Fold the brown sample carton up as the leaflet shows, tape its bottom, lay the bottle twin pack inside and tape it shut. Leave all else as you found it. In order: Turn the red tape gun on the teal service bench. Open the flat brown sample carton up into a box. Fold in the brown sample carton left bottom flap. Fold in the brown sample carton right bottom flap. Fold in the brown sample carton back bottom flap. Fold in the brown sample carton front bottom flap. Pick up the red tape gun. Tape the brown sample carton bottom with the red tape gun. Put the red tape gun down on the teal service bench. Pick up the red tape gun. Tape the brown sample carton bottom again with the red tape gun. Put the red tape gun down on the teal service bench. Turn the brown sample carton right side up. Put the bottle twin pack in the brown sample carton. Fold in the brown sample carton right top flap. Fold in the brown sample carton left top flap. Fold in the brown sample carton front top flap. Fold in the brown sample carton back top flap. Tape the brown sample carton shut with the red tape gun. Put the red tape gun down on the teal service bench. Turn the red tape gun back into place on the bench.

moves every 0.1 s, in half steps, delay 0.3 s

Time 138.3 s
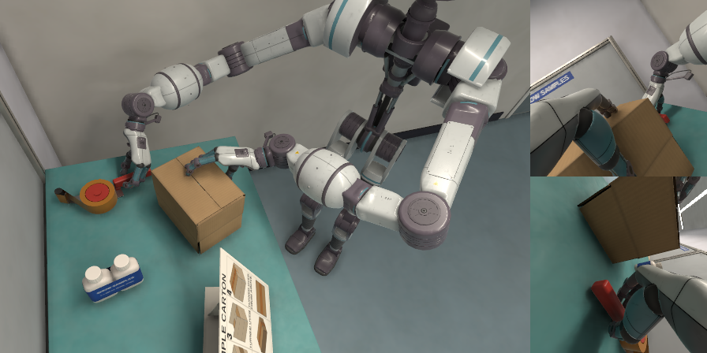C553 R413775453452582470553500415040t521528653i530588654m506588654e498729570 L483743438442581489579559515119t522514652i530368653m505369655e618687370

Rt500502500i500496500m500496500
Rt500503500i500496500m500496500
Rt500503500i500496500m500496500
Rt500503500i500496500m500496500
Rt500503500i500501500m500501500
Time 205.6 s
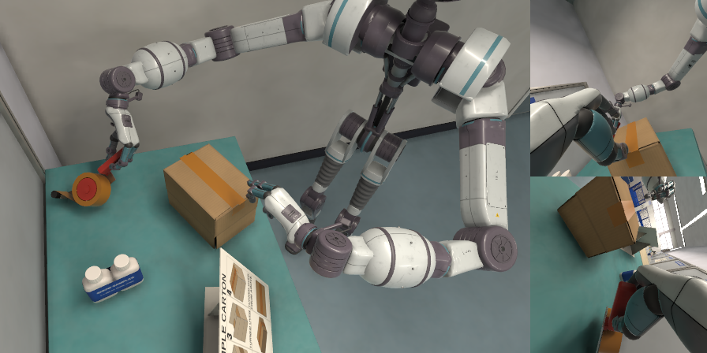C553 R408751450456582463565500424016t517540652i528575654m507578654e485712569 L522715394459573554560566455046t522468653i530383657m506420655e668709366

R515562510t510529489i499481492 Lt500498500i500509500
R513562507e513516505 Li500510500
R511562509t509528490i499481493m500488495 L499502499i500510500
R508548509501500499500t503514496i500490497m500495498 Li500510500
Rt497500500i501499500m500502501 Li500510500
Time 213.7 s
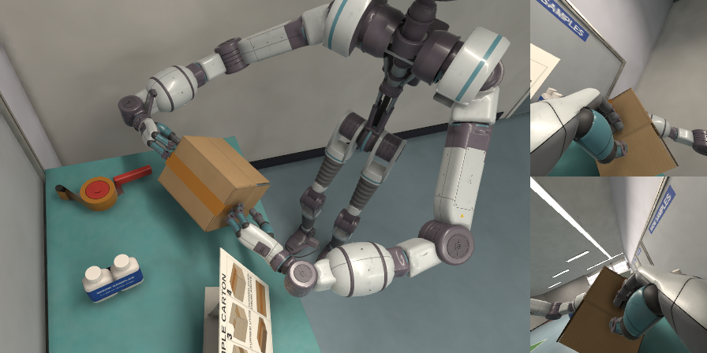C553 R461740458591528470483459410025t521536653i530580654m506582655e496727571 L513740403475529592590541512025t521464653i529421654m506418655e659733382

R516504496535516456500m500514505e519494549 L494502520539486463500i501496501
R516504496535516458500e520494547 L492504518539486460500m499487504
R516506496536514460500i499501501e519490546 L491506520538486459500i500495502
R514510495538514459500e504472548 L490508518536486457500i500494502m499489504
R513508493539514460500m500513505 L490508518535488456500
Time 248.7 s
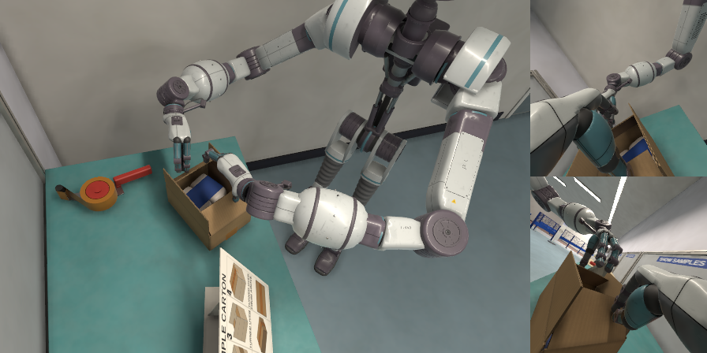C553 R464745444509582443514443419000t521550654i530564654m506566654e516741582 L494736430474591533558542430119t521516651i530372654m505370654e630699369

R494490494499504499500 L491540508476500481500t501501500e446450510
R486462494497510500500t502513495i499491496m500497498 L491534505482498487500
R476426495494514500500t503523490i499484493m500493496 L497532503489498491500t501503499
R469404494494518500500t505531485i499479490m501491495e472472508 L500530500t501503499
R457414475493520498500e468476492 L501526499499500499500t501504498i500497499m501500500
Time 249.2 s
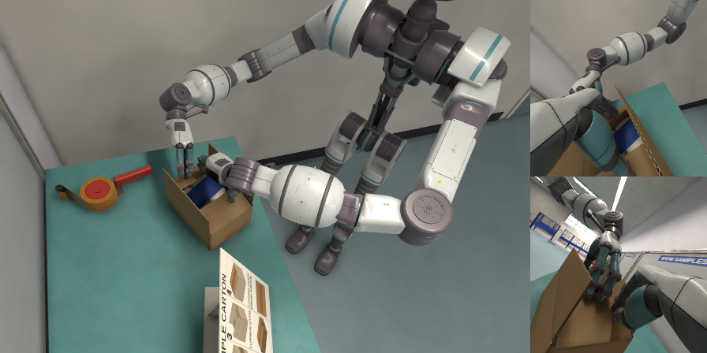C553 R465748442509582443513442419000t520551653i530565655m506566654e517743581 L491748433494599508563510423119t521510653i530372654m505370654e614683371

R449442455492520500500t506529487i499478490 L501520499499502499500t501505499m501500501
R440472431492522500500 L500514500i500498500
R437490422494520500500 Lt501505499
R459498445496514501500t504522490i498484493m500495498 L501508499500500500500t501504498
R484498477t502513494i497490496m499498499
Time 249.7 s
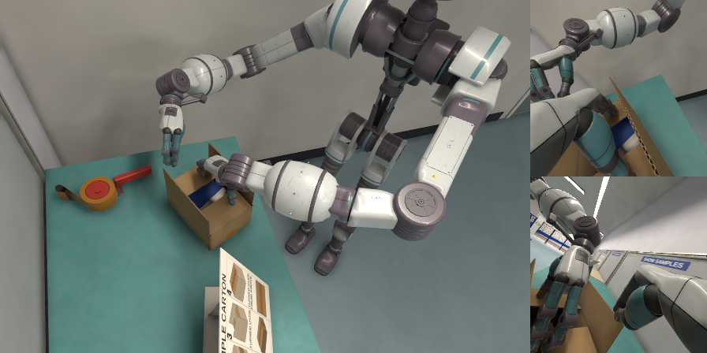C553 R456729437500579438500438421000t519554652i527565654m506563653e511738579 L491753434498600502564503423119t521512652i530370653m505370654e610682373

Rt501506497i497495498m499500500
Rt500500499i498499499m499502501 Lt500502499
R499502501t501498500i499500500m500502501 Lt502502500
Rt501499500 Lt500501500
Ri500499500 Lt503500500
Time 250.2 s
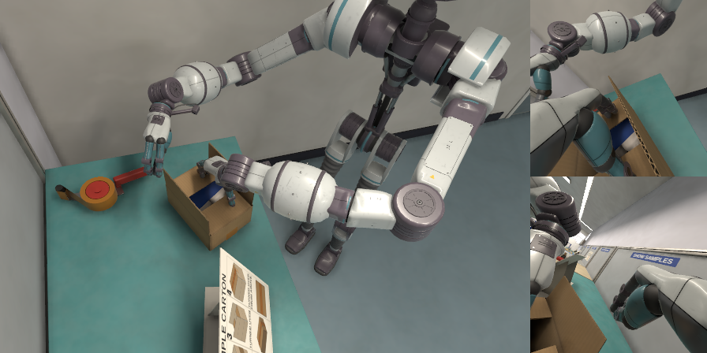C553 R447728426494577436493436424000t520555652i532564655m505564653e507739569 L491754434498600502563502423119t521514651i530370653m506370655e610682373

hold
hold
Lt504499500m499500500
Lt505499500
Lt506497500
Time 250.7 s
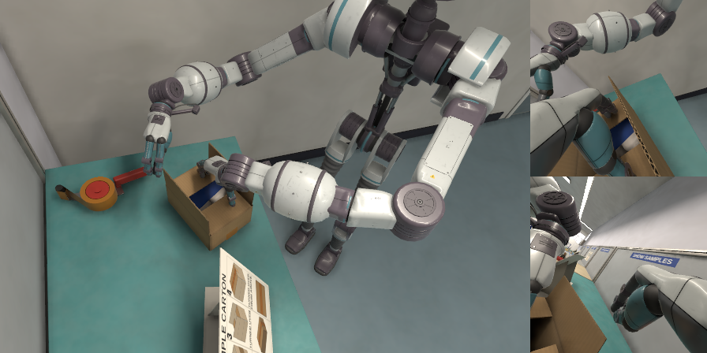C553 R447728426494577436493436424000t519552652i531565655m505566654e507739570 L491754433498600501563502423119t522514651i530370653m506369655e610682373

Rt501501500 Lt505495501m499501499
Lm499502500
hold
Lt503495502
R503510494
R513534482503498500500t501502500 Lt500495501m500503501
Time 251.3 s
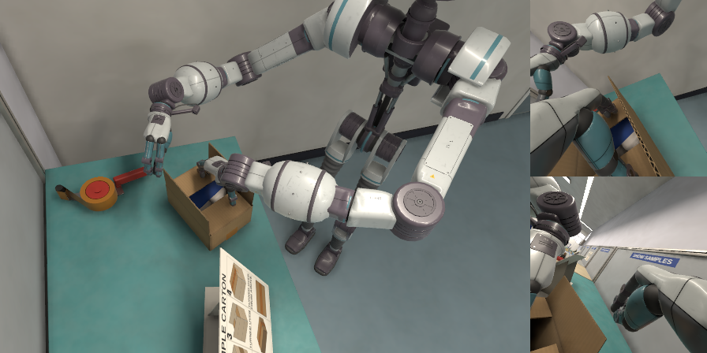C553 R447728426494577436493436424000t519552652i532565655m505566654e507739570 L491754433498600501563502422119t525513651i530370653m506368654e610682373

R526552478504496499500i499498500
R538542500507496499500m501499500
R546526525508494500500i499498499 Lt499496501m500503501
R547518538511486500500
R543526534516478499500 Lm500504501
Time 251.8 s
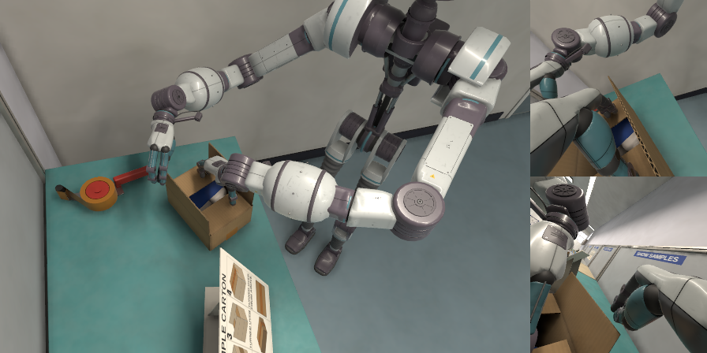C553 R450735423495578437494437422000t519552652i531565655m505566654e508741568 L491754433498600501563502423119t526511652i530370653m506368654e610682373

R535530525518472499500 Lt499496501
R526534516520468501500 Lt499496501
R520542512518466502500
R514546509516466502500 L499498499m499503501
R508544503513466502500 L499472496500498500500t498496501
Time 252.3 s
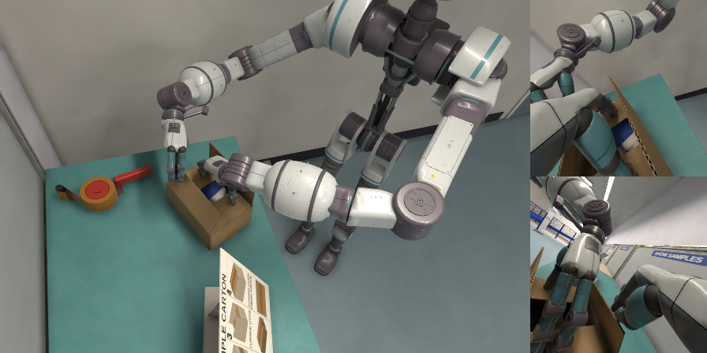C553 R462740432504585448508447415000t519554652i531566655m506566655e508737576 L491754434498600501563502423119t525511652i530370653m506369654e610682373

R504542499513466502500t503502499i500494498m500498499 L497442494501494501500
R500540494508468500500i499495498 L499414493501492501500t498503500e510450482
R497538494506474500500t503503500i499494498 L503408494501490501500t498506499m500499499e512442480
R499542496t503504499i499494497m500497498 L504420499503488500500m501498499e512446483
R499542499t503506499i499492497 L501444501503488500500
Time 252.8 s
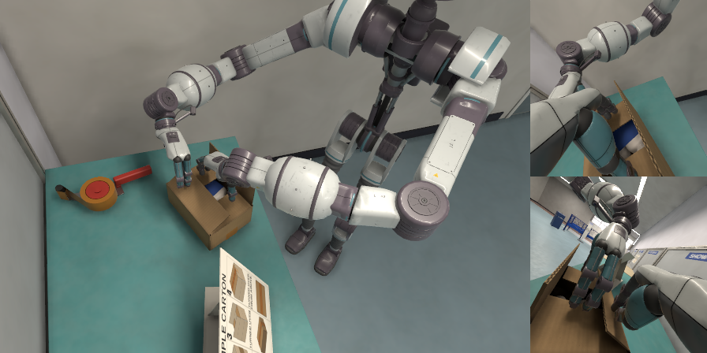C553 R465750434515591461534458416000t519556651i531566655m506567655e501733570 L491746433498600502565503424117t523508653i530370653m505372655e611679371

R499532499i499491497m500496499 L500472503
R496516493501498499500t503505499 L499488501500496500500
R486476483501492499500t503505499i498488496m500494498 L497482497500490500500
R479444473500486500500t503504498i499489496 L500468500500482500500
R475438465500486500500t502499500i500494498m500498499 L512468510501474501500
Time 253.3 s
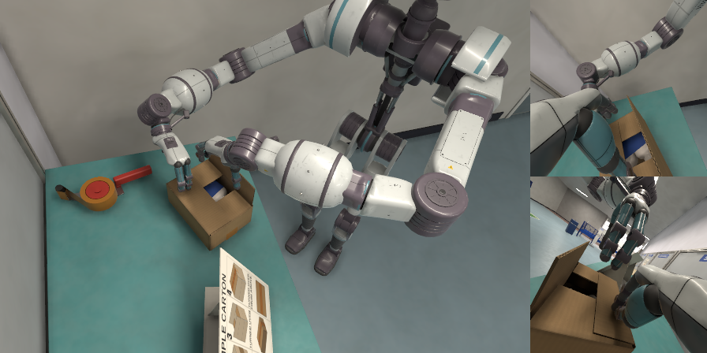C553 R464754434518591463541459419000t519560650i531568656m506568655e499733565 L492731434497600503571504430119t521514652i530370653m506370654e613668368

R480464464500488500500t502496500i500498499m500500499 L526480525503470506500
R485490464500488500500t502498500i500498499 L537494536504466510500
R484502463500488500500 L540498542505464511500e534478484
R484508460500488500500m501499500 L540502542505464511500e531496487
R484512463499490499500 L539504541505466511500e529526489
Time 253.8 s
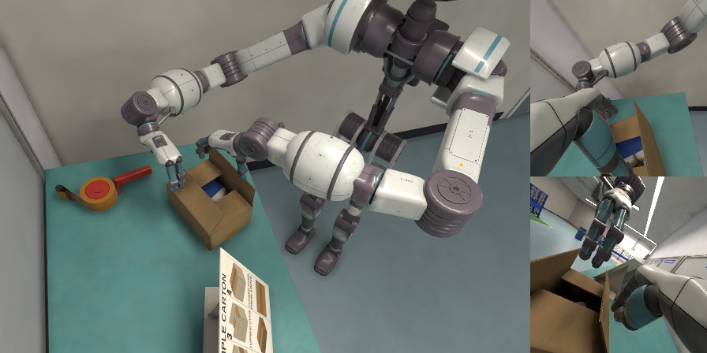C553 R460745427522591465549459423000t519554651i531565655m505566654e493729554 L495725436494600503584506446119t521514652i530370653m506370654e617661365

R487518469499492499500t501500500 L536510541505466514500e528562492
R491520479500492500500 L533516538504468518500e526586498
R496522487t501500500 L532522536502470523500e525606503
R499526496500496503500 L529530536501472527500e525620512
R500530500i500499500 L527534535501472527500
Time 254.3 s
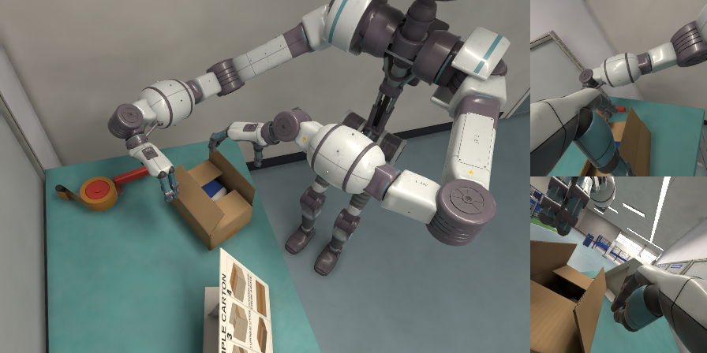C553 R456747418527590467556457429000t519553651i531565655m506566654e490728539 L504726447482598504595519475119t521514652i530370653m506370654e625664362

R500528500500498500500 L525534535499472528500
R501532501 L525536535499472528500
R501534501500498500500 L526538533499472528500
R501530501t501500500 L526538533499472528500e520620556
R500526500500498500500 L523534530498476524500
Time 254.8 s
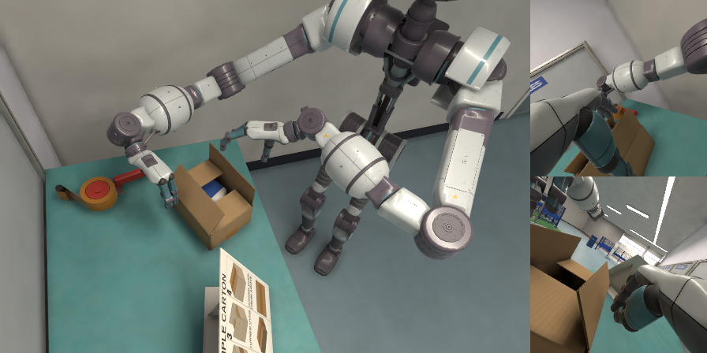C553 R456754417527591467558458431000t519553651i531565655m506566654e490728535 L511732456459591498591541499119t521514652i530370653m506370654e632693366

R500518500 L514522520498486516500
L504510507498494504500
hold
hold
hold
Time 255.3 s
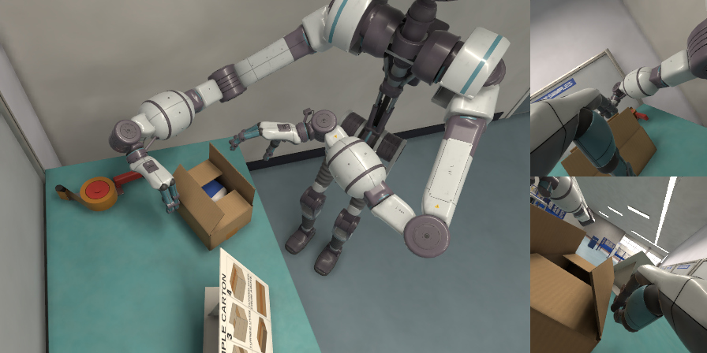C553 R456760417528590468559457432000t519553651i531565655m506566654e492730534 L515738462443582490580558515119t521514652i530370653m506370654e636720378

hold
R501500501 L500502500
hold
hold
hold
hold
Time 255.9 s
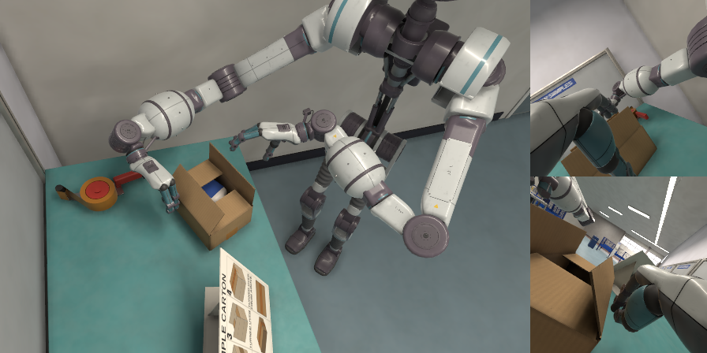C553 R456760417528590468559457431000t519553651i531565655m506566654e492730534 L515738462444582489581557515119t521514652i530370653m506370654e636720378

hold
hold
hold
Ri499498499
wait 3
Ri500499500
hold
hold
R501500501 L497506500
R507500510 L487528493
R511500520 L472546482500502500500e508508503
R509500519500502500500 L457540469e502496496
L446520458e495484491
L445522450e493486493
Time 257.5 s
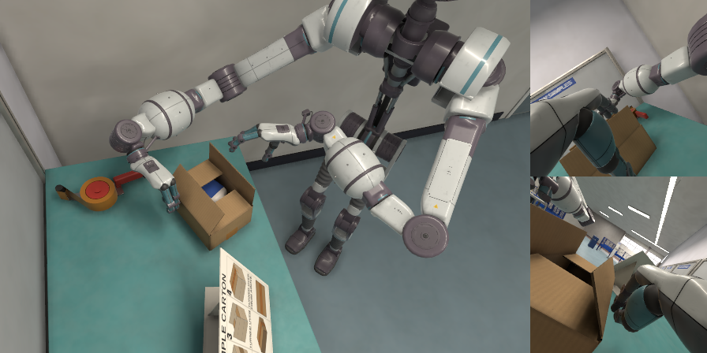C553 R456760418528591468559457431000t519553651i531565655m506566654e492730535 L514741462444582489581557515119t521514652i530370653m506370654e636721379

L446538449m498497500e496494498
R503502500 L456560456m497495500e500510506
R501494501 L467570471e504520513
R499466499500504500500t501500500 L481568483e505524514
R494430500500512500500 L490554490m498499501e504520513
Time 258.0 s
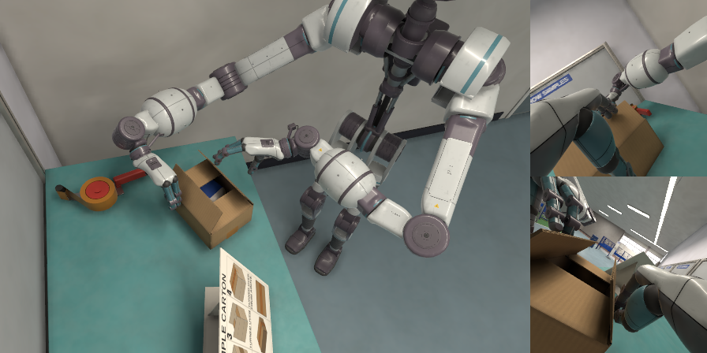C553 R457760420527591467558458431000t519553651i531565655m506566654e493731538 L502749452443582489580558514119t521514652i530370653m508372654e636719378

R503418530501518501500 L496534496m499501501e503512509
R518436563501524501500 L499518499m499504501e500506503
R531474573500526500500 Lm500506501e499500501
R535512563501524499500 Li500501501m500506502
R529550539500516497500 L496500498m500507502
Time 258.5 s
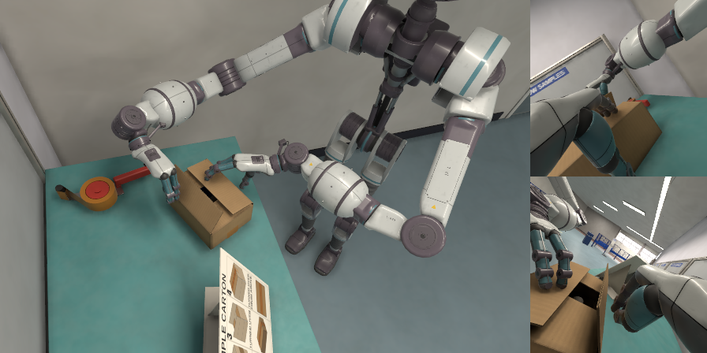C553 R457748421524591466553459426000t519553651i531565655m506566654e491729544 L497762447443581489580558514119t521514652i530369653m505364654e637724381

R519568517 L494496494i501502501m500508502
R508554503t502504499i500495498m500498499 L481494483m501508501
R501526499500500500500t503516494i499488495m500494497 L467494471e480482491
Rt505525488i499481491m500490495 L467506471i500499500m500505500e482486495
Rt505525487 L475520480e490498501
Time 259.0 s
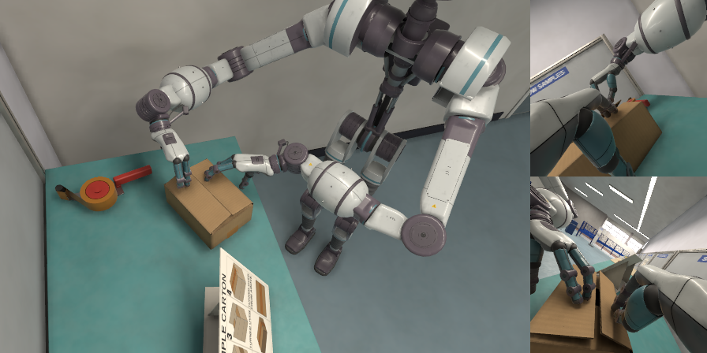C553 R464752435518591463540459418000t519553651i531566655m506566654e499732566 L497762447443581490580558514119t521514652i530370653m505367655e637724381

Rt504521489i495488494 L488520490m499502500e496502504
Rt502510495i496496498m501493497 Lm499500500
Rt500502498i496500500m501496498 Lm499499500
Rt499496501i497504502m501498499 Li499498499m499499501
Rt499490503i499506503m501501500 Lm499499501
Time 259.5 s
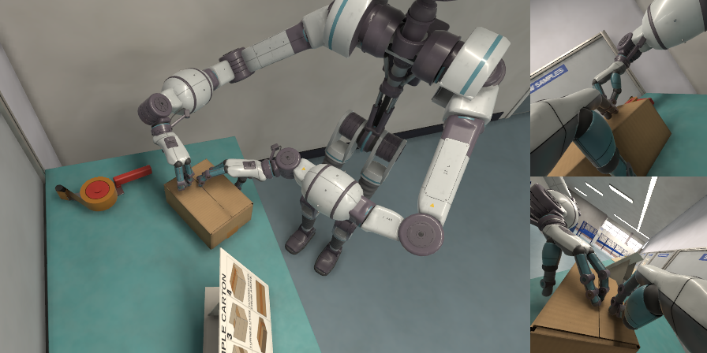C553 R465754435518591463540459418000t521565646i535556651m505564654e499733566 L491763442443582490580558514119t521514652i530372654m506373654e634722380

Rt499488504i501507504m500501501 Lm500499501
Rt498488503m500501501
Ri502507502 Li500497499
Rm500502501
Rt497489502i502507502 Li500497499
